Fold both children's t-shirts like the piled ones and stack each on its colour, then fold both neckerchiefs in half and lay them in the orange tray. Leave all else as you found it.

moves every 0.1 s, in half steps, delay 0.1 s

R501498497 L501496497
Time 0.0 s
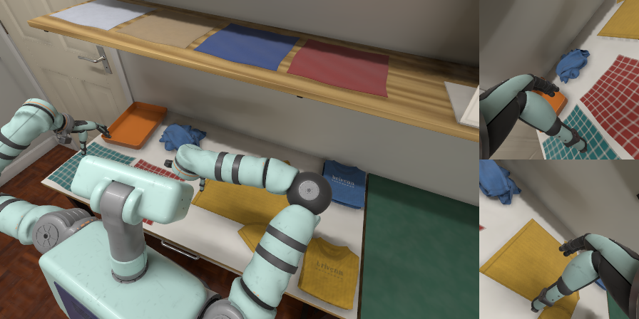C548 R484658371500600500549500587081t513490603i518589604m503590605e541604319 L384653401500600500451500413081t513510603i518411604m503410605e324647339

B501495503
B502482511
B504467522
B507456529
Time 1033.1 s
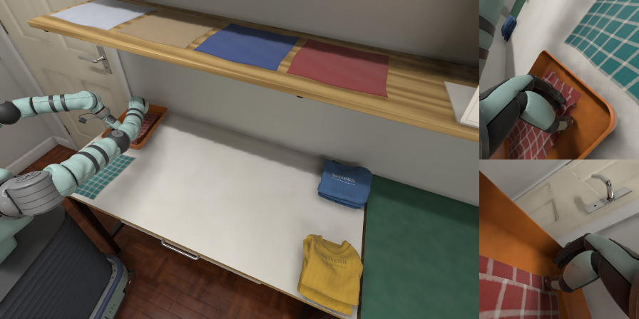C548 R372706519495591541436466569022t512523604i517557605m504557605e392664414 L365706470495599515405490531022t513478604i518443605m503443606e281654440

R498502494 L496502498
hold
Rt501497501
hold
Rt502496501
hold
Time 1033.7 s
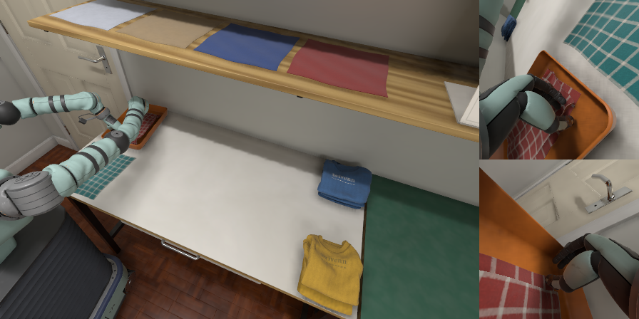C548 R372706519496591541436466569021t512524604i517557605m504557605e392664414 L365707470495599515405490531022t513478604i518444605m503443606e281655440

hold
Rt502495501 L499498498
L497496495
Rt503494501 L496498493
L495498492
L495498489
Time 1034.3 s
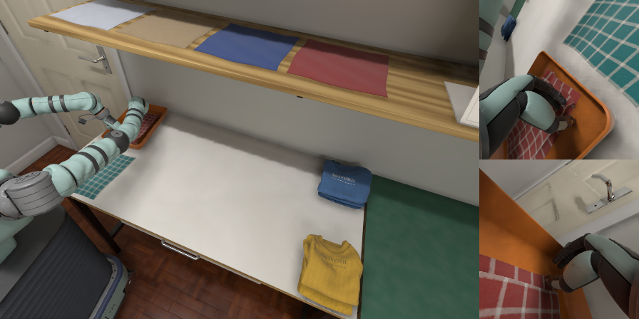C548 R372706519496591541436466569021t512523604i517557605m504557605e392664414 L365707469495599515405490530022t513478604i518444605m503443606e281655440

Rt503494501 L496498491
L496498491
L495498492e498494501
Rt503493501 L495498492i501499500
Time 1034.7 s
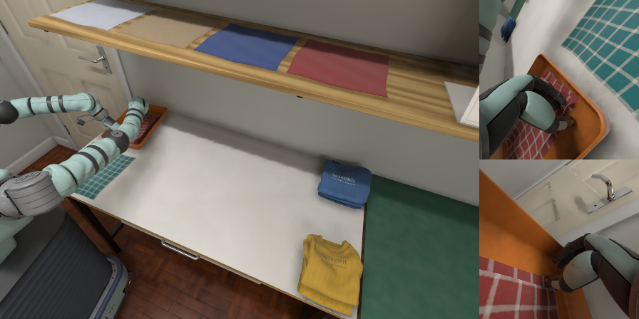C548 R372706519496591541436466569021t512523604i517557605m504557605e392664414 L364707467495599515405490530022t513478604i517444605m503443606e279654441

hold
Li501498501
Rt503493502
hold
R498500494t504493502 L499496498
R498492494 L499488498
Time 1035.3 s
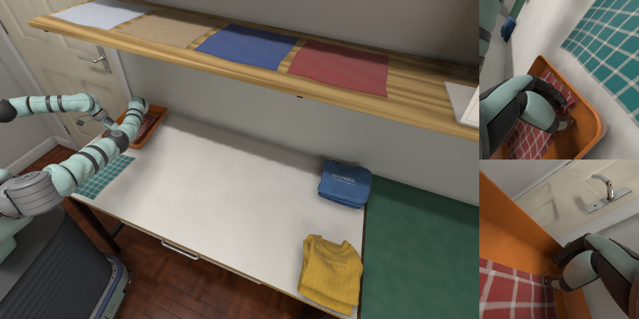C548 R372706519496591541436466569022t512523605i517557605m504557605e392664414 L364707467495599515405490530022t513478604i518444606m503443606e278653441

R499482491 L500480500i500498500
R500476488 L501474502i499500499
R500472488t499501499 L501472502
R498470489t497504498 L498474501i500501500
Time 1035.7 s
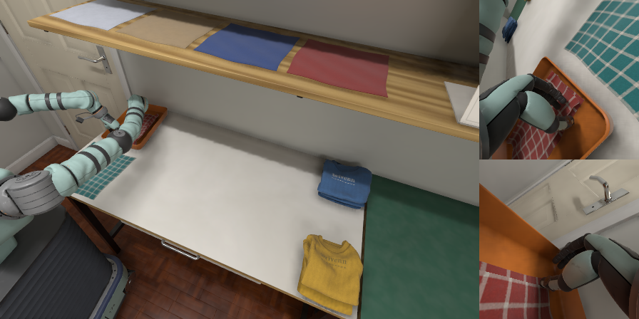C548 R372703518496591540436466569028t516517606i517557605m504557605e395663413 L364703467495599515405490531023t513478604i518443605m503443606e278651441

R496474491t497505498 L498476501
R497482492t498503499 L498484501
hold
hold
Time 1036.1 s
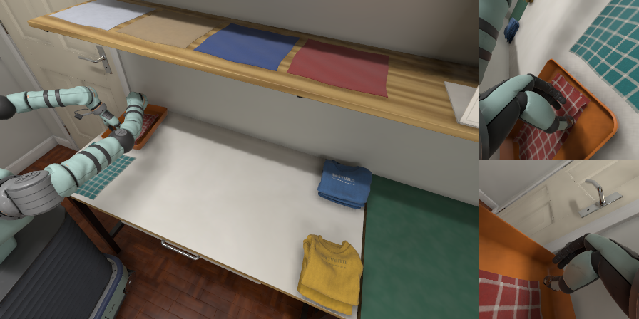C548 R372699517496591541436466569023t513521604i517557605m504557605e398661412 L365699468495599515405490530022t513478604i518443605m503443606e279649441

hold
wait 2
R496496493e497496502 L498498497
R495496492e498496501
hold
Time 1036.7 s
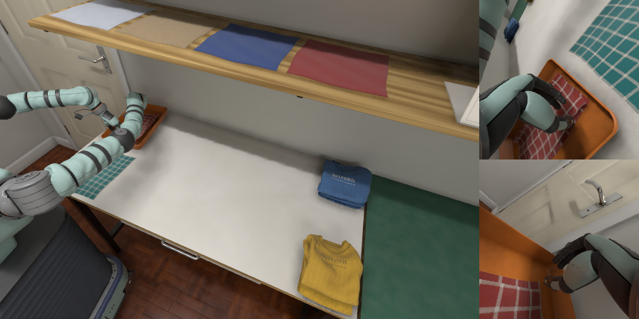C548 R372699517495591541436466569023t513522604i517557605m504557605e398660412 L365700468495599515405490531022t513478604i518443605m503443606e279649441

hold
hold
R499482479497498499500t500495500i500505500m500505500 L492484481t500504500i500496500m500496500
R501468461495496496500t500490500i500510500m500510500 L489472464t500510500i500491500m500491500
R503462453493494493500 L488468460i500491500m500491500
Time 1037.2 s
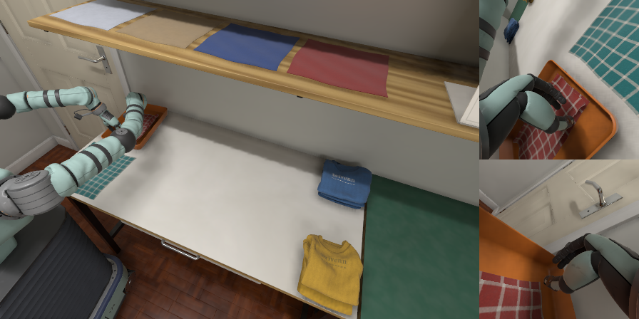C548 R372698516495592540436467569025t513521604i517558605m504558605e401659411 L364699466495599515405490531024t513479604i518442606m503442606e278648442

R503462453491494494500 L486468461
R504464455491494494500 L485468462
R501468454491494494500 L485472459
R494480444491492497500e529474479 L482484450494502499500e479484504
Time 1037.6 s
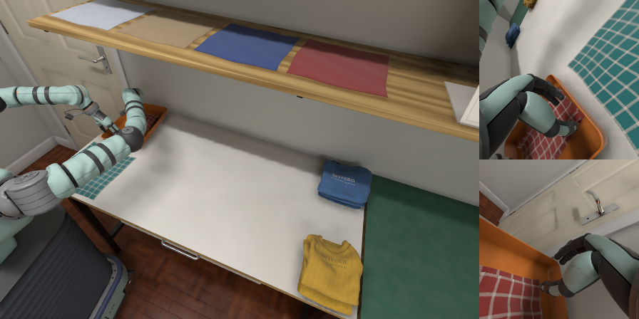C548 R373691506498594535431474568042t513512604i517567605m504567605e411652406 L362692458495599515405490530041t512487604i518434606m503433606e272643443

R488494431489490498500 L477496439492504498500
R485500426486490497500 L475500433492504498500
R485502426486490497500 L474502431492504498500
R486502428487490499500 L474502431492504498500
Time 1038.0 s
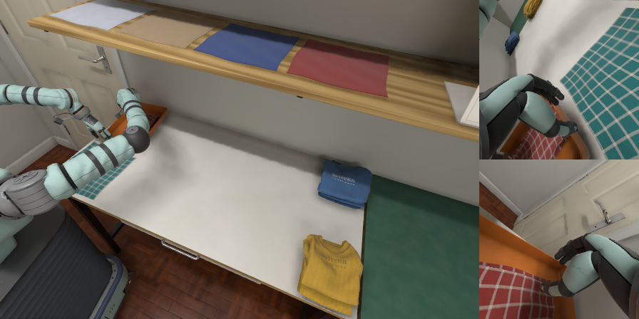C548 R371689492499596527427481565043t513512604i517567605m504567605e419646399 L358690445496599511406493533042t513488604i518433606m503433606e265640445

R486502428487490499500 L474502431492504498500
R485502426486490497500 L475502433492504498500
R485502426486490497500 L475502433491504497500
R486502428488488496500 L474502431491504497500
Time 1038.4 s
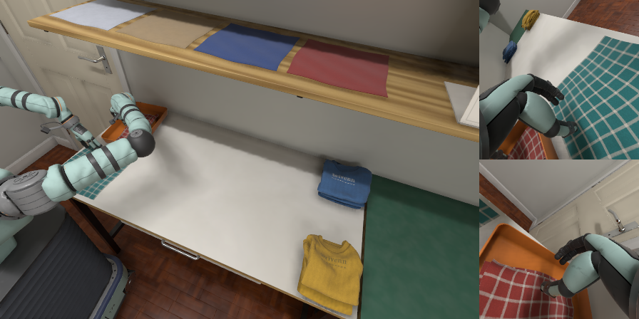C548 R368690474499599517421489561043t513512604i517567605m504567605e427643390 L352692428498600505407497536042t513488604i518433606m503433606e259640445

R487502429489488498500e515486478 L473502434492504498500
R486510438490492499500 L477508443
R482518447490494499500 L480516451
R482520454493494500500 L482520454
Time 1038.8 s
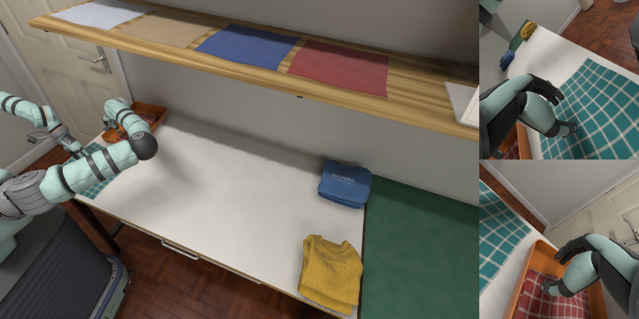C548 R366693459500600510417495556043t513512604i517567605m504567605e430641385 L347694415500600501408500538042t513488604i518433606m503433606e257640446

R484520453494494499500 L482518454e503504501
R484520453493494500500 L482518454e503504501
R483520452493494500500 L482518454e504510499
R483520452494494499500 L482518454e506514501
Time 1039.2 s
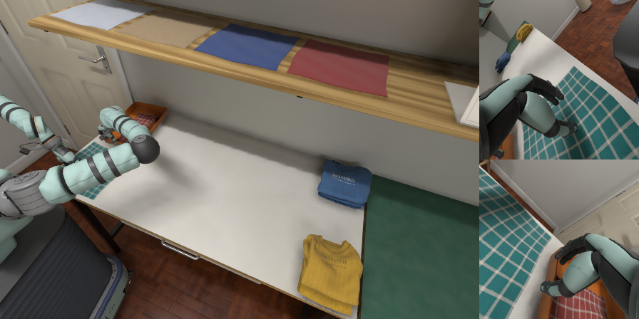C548 R363697450500600506415497552043t513512604i517567605m504567605e431641383 L344698406500600501408500538042t513488604i518433606m503433606e257641446

R483518456494494499500 L482516457e506516501
R490510473 L488508474e503510501
L496500491
hold
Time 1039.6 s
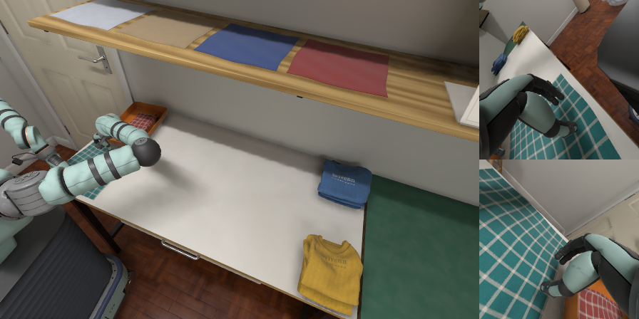C548 R360701441501600502413499549043t513512604i517567605m504567605e433642381 L341701398500600501408500538042t513488604i518433606m503433606e259643446

hold
hold
hold
R498498501 L497498499
hold
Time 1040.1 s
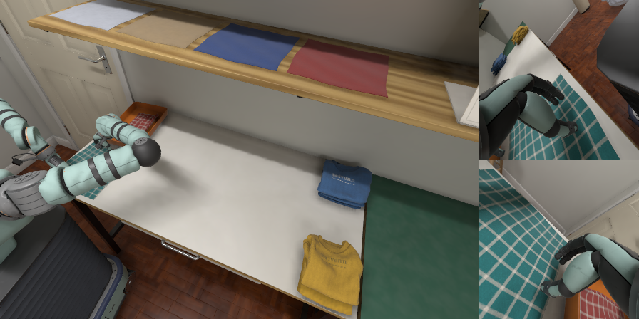C548 R360701441500600502413500549043t513512604i517567605m504567605e433642381 L341702398500600501408500538042t513488604i518433606m503433606e259643446

R498498501 L499498498
L499498498
hold
hold
R498508497 L497508499498500497500
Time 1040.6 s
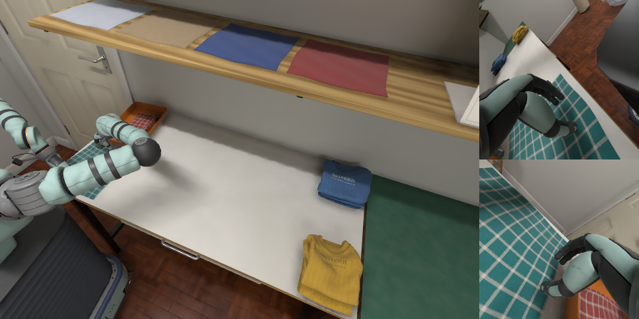C548 R360702442500600502413500549043t513512604i517567605m504567605e432642382 L341702398500600500408500538042t513488604i518433606m503433606e259643446

R499518498499500503500 L497520499497500495500
R499522498 L496524498497500495500
R499522498 L496520498498500494500
R499514498 L497514499
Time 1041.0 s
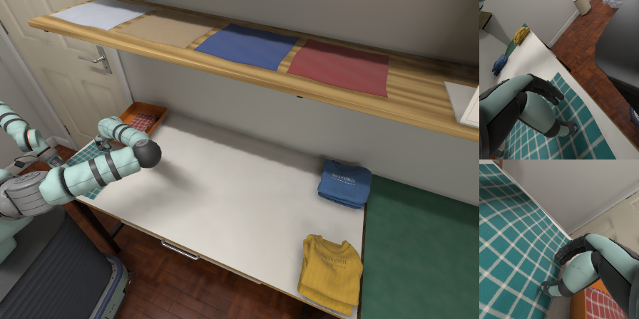C548 R360705442499600501413498549043t513512604i517567605m504567605e433644382 L341706398502600498408503538042t513488604i518433606m503433606e257648446

R497506499 L499506498
R497504499 L499504498
R499502498 L499504498
R498500497
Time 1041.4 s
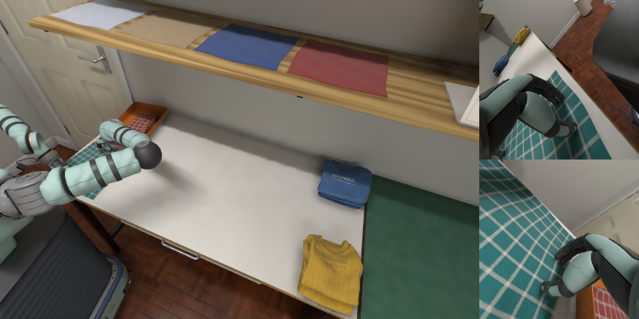C548 R360708442499600501413499549043t513512604i517567605m504567605e432646382 L341708398504600498408505538042t513488604i518433606m503433606e256652446

hold
hold
hold
Rt501500501 L499502498501500502500
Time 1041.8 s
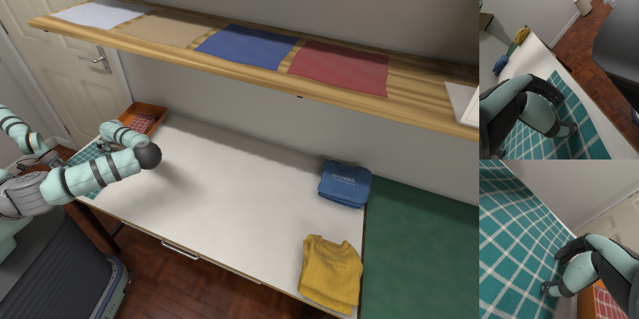C548 R360709442499600501413499549043t512512604i517567605m504567605e432646382 L341708398504600499408504538042t512488604i518433606m503433606e257651446

R498500501 L499502498502500503500
hold
Lt500501501
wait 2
Rt500505500i500495500m500495500 Lt500495500i500505500m500506500
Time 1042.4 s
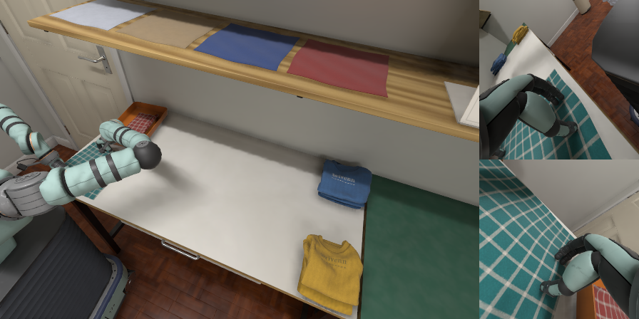C548 R360709442500600501413499549043t513512605i517567605m504567605e432646382 L341708398502600500408502538042t513488605i518433606m503433606e258650446

hold
Ri500495500m500495500 Li500506500m500506500
Rt500505499i500495500m500496500 Lt500495500i500506500m500506500
Rt500505499i500496500m500496500 Lt500495500i500506500m500506500
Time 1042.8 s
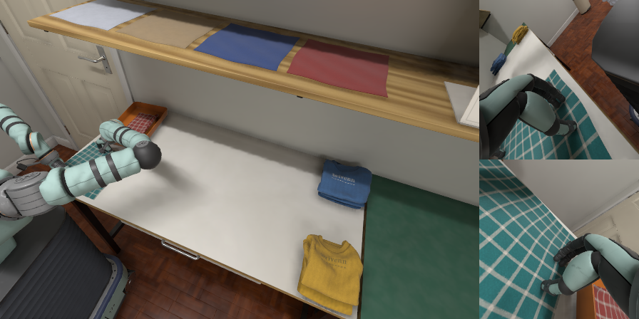C548 R360709442500600501413499549035t513514605i517562605m504561605e432646382 L341708398502600500408502538033t512485605i518439606m503440606e258650446

Rt500505500i500496500m500496500 Lt500495500i500506500m500506500
R499500498t500504500i500496500m500496500 Lt500494500i500506500m500506500
Rt500504500i500496500m500496500 Lt500494500i500506500m500506500
Rt500505500i500495500m500496500 Lt501493500i500506500m500506500
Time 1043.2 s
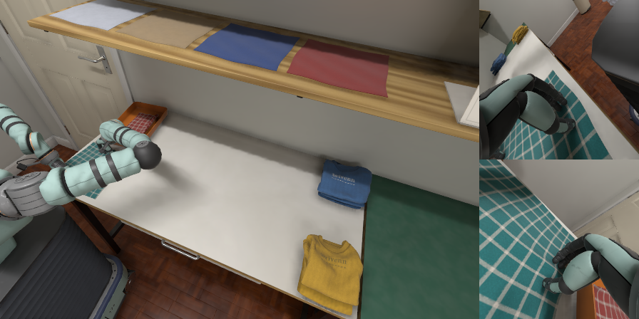C548 R360709442500600501413499549025t513518604i517556605m504556605e432646382 L341708398502600500408502538020t512481605i518448606m503448606e258650446

Ri500495500m500496500 Lt501493499i500506499m500506499
Rt500505500i500495500m500496500 Lt501493499i500507499m500506499
Rt500505500i500495500m500496500 Lt500494500i500506500m500506500
Rt500505500i500495500m500495500 Lm500505500
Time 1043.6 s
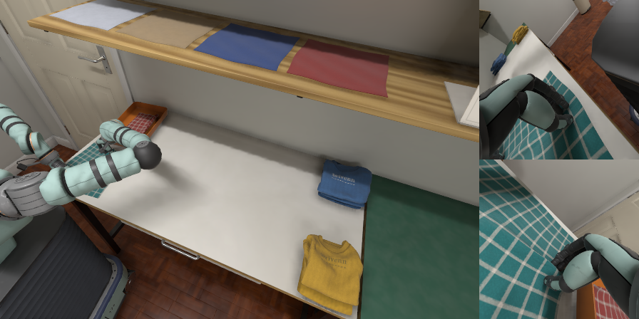C548 R360709442500600501413499549015t513523605i517550605m504551605e432646382 L341708398502600500408502538006t513474604i518455605m503456605e258650446

Rt500505500i500495500m500495500 Lt500496500i499505499m500505500
Rt500505500i500495500m500495500 Lt500494500i500506499m500505500
Rt500505500i500494500m500495500 Lt500494500
Rt500506500i500494499m500495500 Lt500494500
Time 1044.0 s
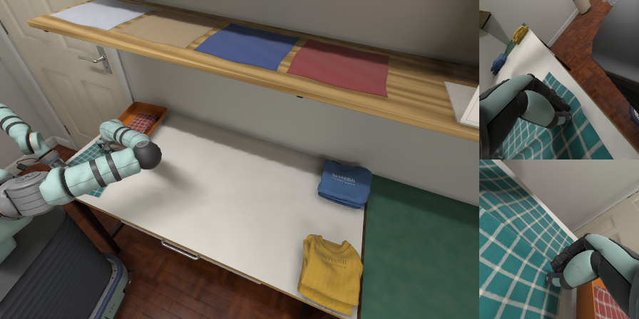C548 R360709442499600501413499549006t512527605i517546606m504546605e432646382 L341708398502600500408502538000t512470605i518460605m503461606e258650446

Rt500506500i500494498m500495500 Lt500493500
Rt500506500m500495500 Lt501492499
Ri500496499m500496500 L499502498t501490499
Rt502518493i499490496m500495497 Lt502481493i498509496m501506497
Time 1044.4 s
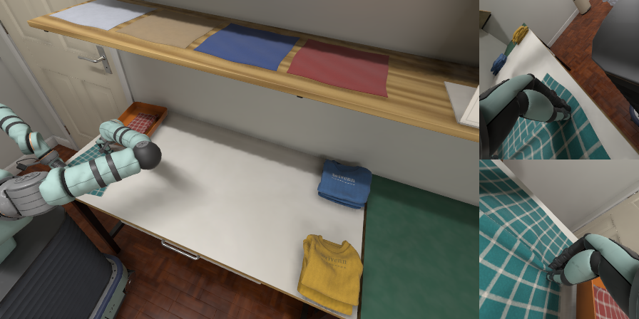C548 R360708442499600502413499549000t512530606i518542605m504541606e432646382 L341708398502600500408502538000t512467606i519461605m503461606e258650446

Rt505533483i497480489m501489493 Lt505468483i496519489m502511493
Rt507543473i496472483m501485490 Lt507457473i495525483m502514490
Ri496473483
Rt507540474 Lt507463475
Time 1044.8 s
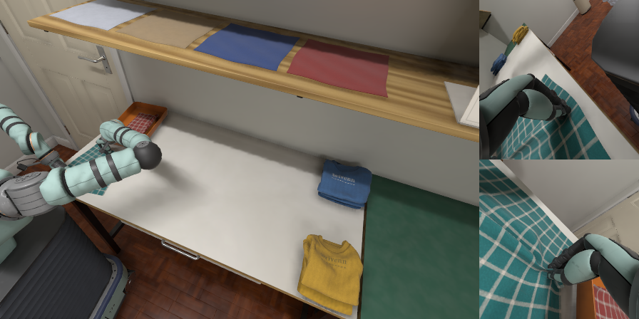C548 R361709442499600501413499549000t512532605i518541605m503540605e432646382 L341709398502600500408502538000t511459603i518463604m503463605e258651446

Rt507541474 Lt507465476
hold
Li495524484
Lt507467477
hold
hold
Lm502512492
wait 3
Lt507469478
hold
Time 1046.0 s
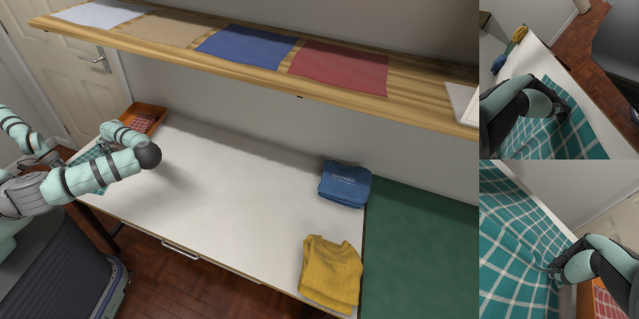C548 R360709442499600502413499549000t512532605i518541605m504540605e432646382 L341709398502600500408502538000t512454602i518462604m503464604e258651446

hold
Lt507472480
Lt502511504i500496501m499492503
Lt501512504i501494501m499490503
Li501495500
Lt504481491i497517490m500504499
